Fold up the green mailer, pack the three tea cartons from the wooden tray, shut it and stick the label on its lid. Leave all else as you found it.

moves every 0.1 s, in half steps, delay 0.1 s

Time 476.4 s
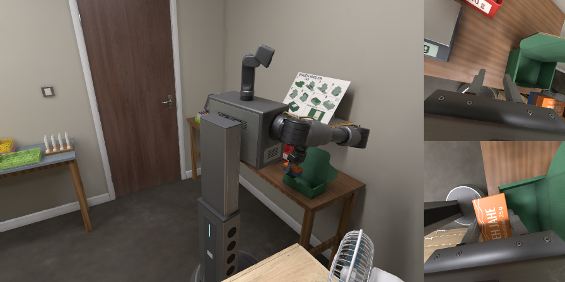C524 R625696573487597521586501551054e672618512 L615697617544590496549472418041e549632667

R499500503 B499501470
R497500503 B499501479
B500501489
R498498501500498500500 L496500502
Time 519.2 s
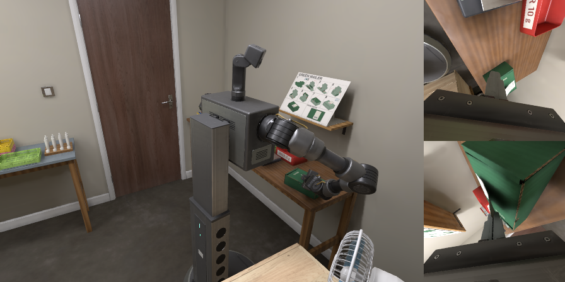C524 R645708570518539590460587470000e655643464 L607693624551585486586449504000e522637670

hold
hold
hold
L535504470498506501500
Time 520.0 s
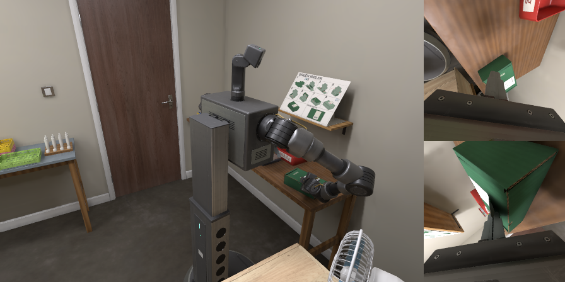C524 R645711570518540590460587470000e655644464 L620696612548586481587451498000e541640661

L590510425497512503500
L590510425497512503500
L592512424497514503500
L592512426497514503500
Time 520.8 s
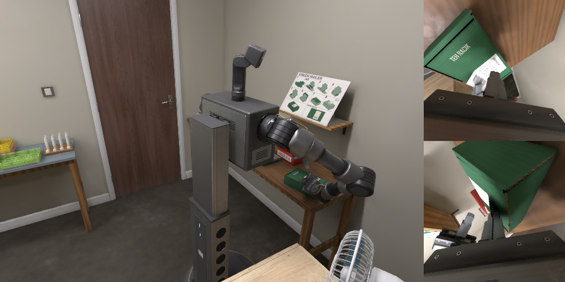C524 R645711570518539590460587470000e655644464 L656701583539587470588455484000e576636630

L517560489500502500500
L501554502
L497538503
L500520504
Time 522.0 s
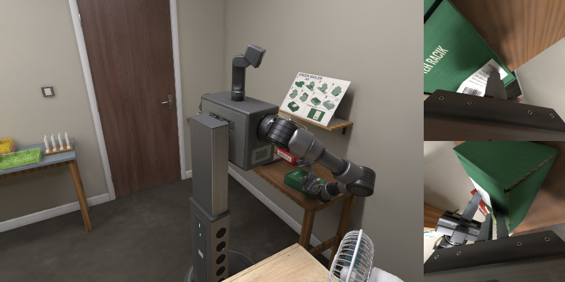C524 R645710570518539590460587470014e655643464 L660712580539587469587454482000e577639624

R497500499
R498494496
R497488482
R496482465
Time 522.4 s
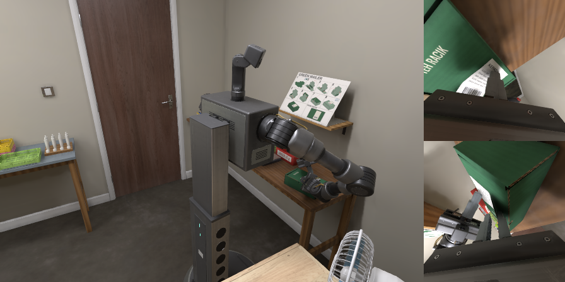C524 R644709570517539590460587470014e655642462 L660712580539587469587454482000e577639624

R493480453
R497480451501500502500 L498506501
R515480453501492508500 L498492501
R536480452504486514500 L492480497
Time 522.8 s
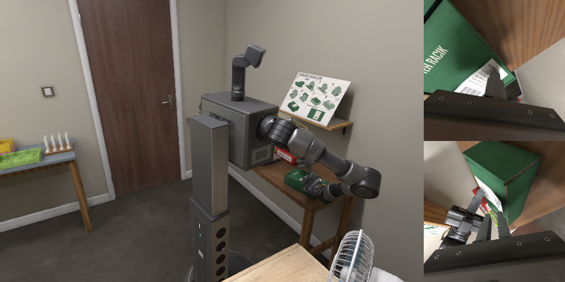C524 R643705560517540590460586470014e655638453 L660712580539587469587454482000e577639624

R551476452505482517500e514434455 L470482480
R551478450503480518500e506442454 L447496462
R551476450503480518500e498456453 L455516467
R552476448503480518500e495464458 L479526487
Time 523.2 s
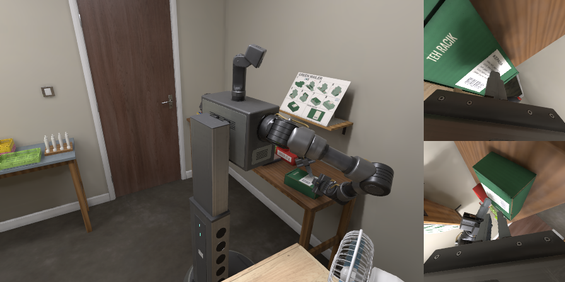C524 R653701551501538592454582467014e656627443 L654710575539587469587455482000e573643627

R552478448505480517500e499468472 L497522499
R554478449505480517500 L502508499
R552478450503480518500 L502492499
R550478453503480518500 L496480495
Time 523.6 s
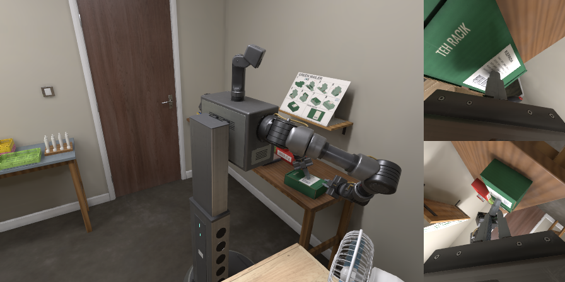C524 R663696540484534593449577463014e656621438 L652712575539587469587455483000e573644627

R531486470 L473480477
R511492489502494504500 L447494462e479516513
L454514469
R496498502500500500500 L479526487
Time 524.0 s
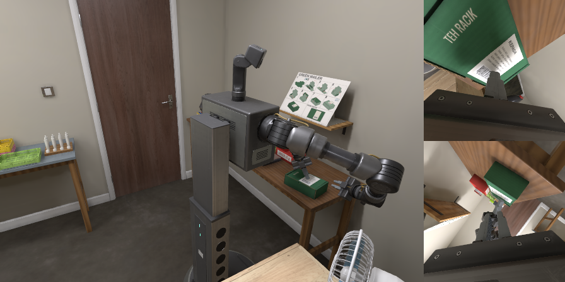C524 R669694535475531591447574460014e656620438 L646710570539587469587455482000e570646629

L497522499
L502506499
L502482499
L502462499
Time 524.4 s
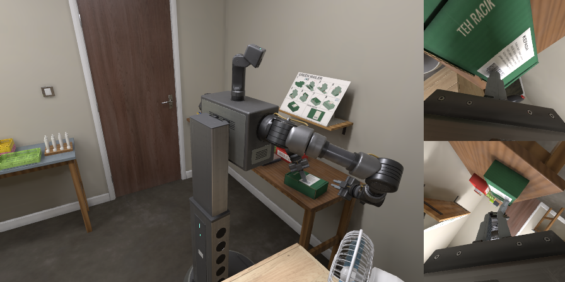C524 R668694535475531592446574460014e656620438 L645713569539587469587455483000e570647629

L500462500
hold
hold
hold
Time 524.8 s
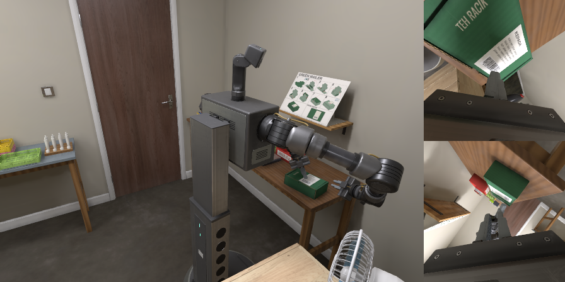C524 R668694535475531592446574460014e656620438 L645707569539587469587455482000e571645630

R501502502500500500540 L491474515500498500540
R500500500500500500540 L478450531499494498540
R498500501500500500540 L461450558500490496540
R498498501500500500539 L446470577499488494540
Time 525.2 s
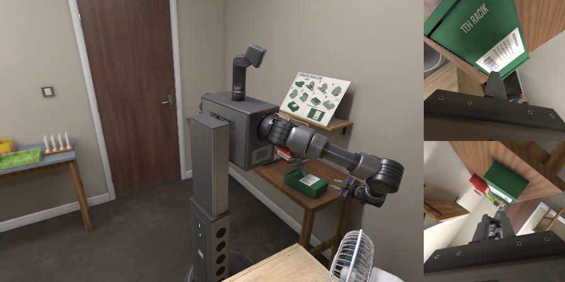C524 R669694535475531592446574460038e656620438 L642701573540586470587454485008e567643637

L438482589499488494540
L438484589499488494540
L441484586498488494526
L441484586498486494500
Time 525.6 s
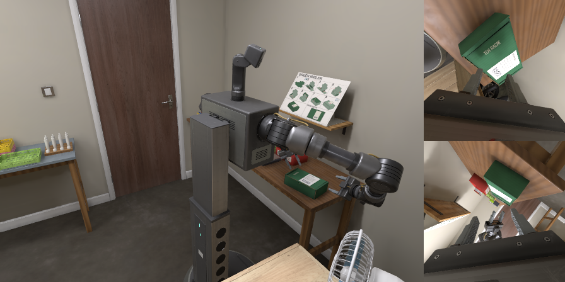C524 R668694535475531592446574460070e656620438 L630697590547584474586450493065e551644652

L440484589499486494500
L444486583499488494500
L462492553
L485496521
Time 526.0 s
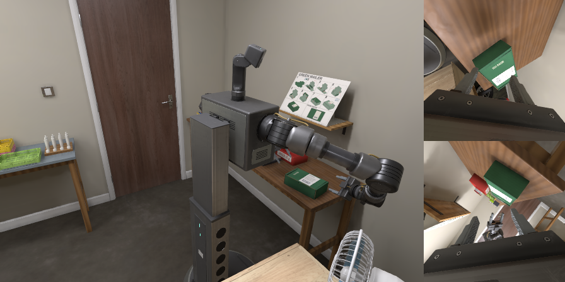C524 R668694535475531592446574460070e656620438 L619694607553582477584446501070e534643663

hold
hold
hold
hold
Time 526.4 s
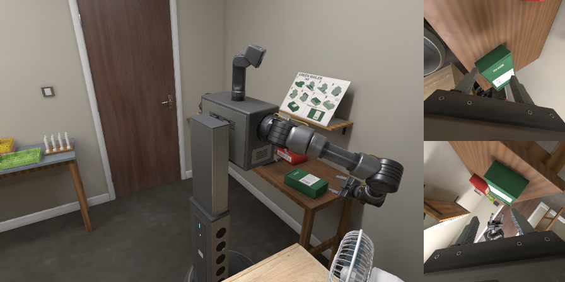C524 R669694535475531592446574460070e656620438 L618694608553582477584446501070e534643663

hold
R499500503 L496500502
R499500503
hold
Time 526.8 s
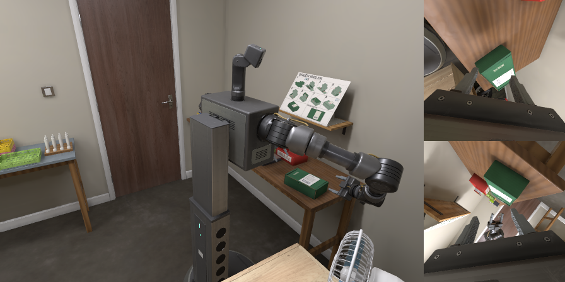C524 R668694535475531592446574460070e656620439 L618694608553582477584446501070e534643663

hold
hold
L528506484501504502460
L558510467502508504460e566496472
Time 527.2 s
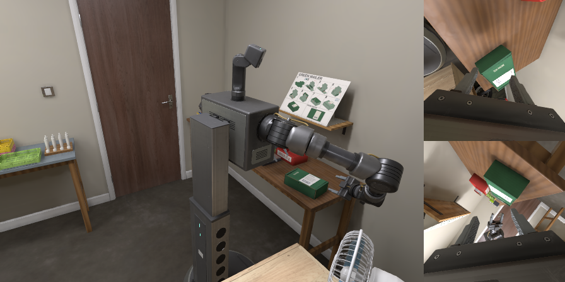C524 R668693535475531592446574460070e656620439 L619694608552582477584446500070e536643662

L575512457501510506460
L576512459501508506460
L572512461500510504460
L571512461502510504468
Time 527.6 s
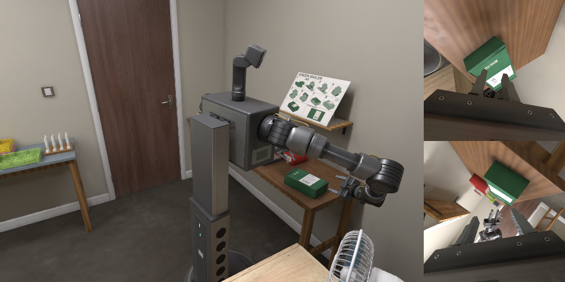C524 R669694535475531592446574460070e656621438 L634697599547584474586450494024e552642653

L571510461502510504500
L572512459502510504500
L572512459500510504500
L571514461500510504500
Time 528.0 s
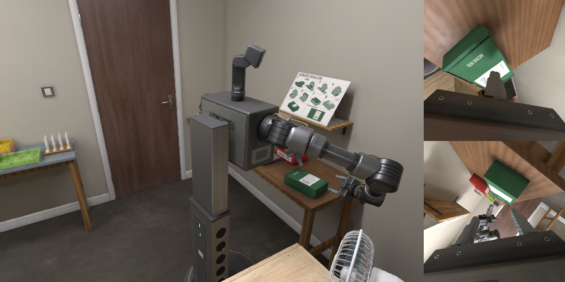C524 R668694535475531592446574460070e656621438 L649699591542586471587453487000e566639642

L555526470502506504500
L535538481501504502500
L516548491501502502500
L506550499
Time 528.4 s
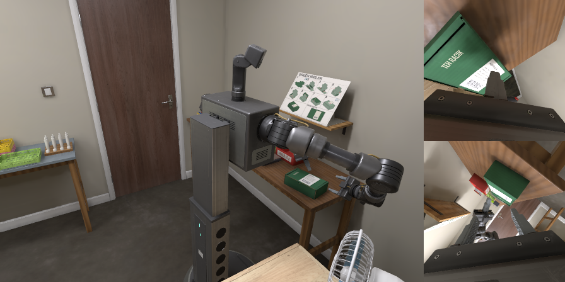C524 R668694535475531592446574460070e656621438 L657706586539587469588455484000e574638631

L501544502
L501534502
hold
L498510501
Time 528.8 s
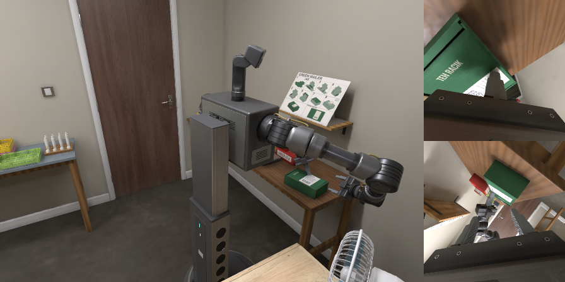C524 R668693535475531592446574460070e656620438 L658712586539587469588455484000e574640629

hold
hold
hold
hold
L484480509500498500540
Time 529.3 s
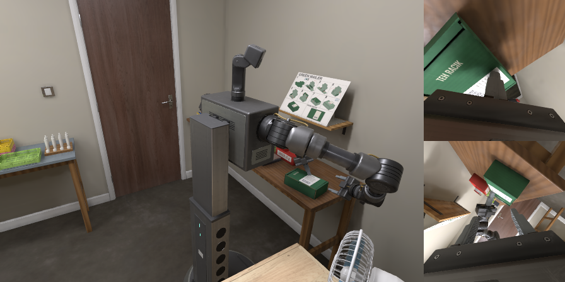C524 R668694535475531592446574460070e656621438 L658712586539587470588454484000e574640629

L465454519499494498540
L441444534498492496540
L420456542499488494540
L410466549499488494540
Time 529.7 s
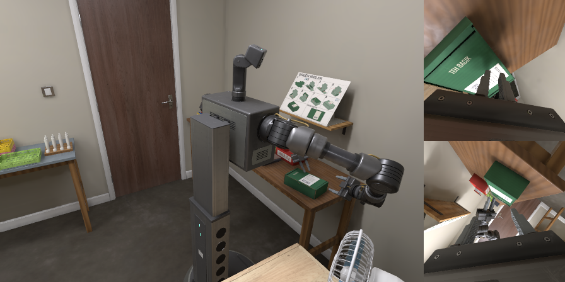C524 R669694535475531592446574460070e656621438 L650705591542586471587453488034e564642642

L407470548499488494529
L408470550498486494500
L408472550498486494500e409496567
L408470550499486494500
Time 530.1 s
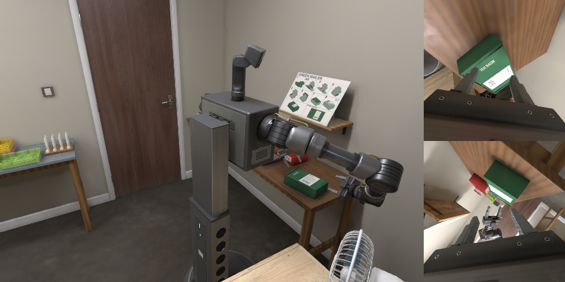C524 R668694535475531592446574460070e656621438 L631698601549584475586449496070e546643656

L415470545499488494500
L443480529
hold
L498500501
